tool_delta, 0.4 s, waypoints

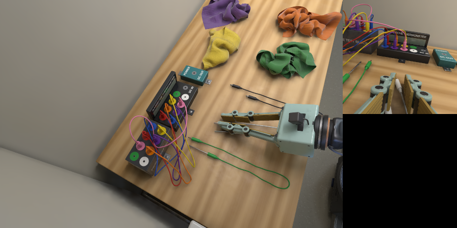R 107 590 283, -83 41 38, 42 0 91, 20. Base. Camera 615, -13 87 48, 99 14 0

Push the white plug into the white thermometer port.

R499501500500500500480 B500500500
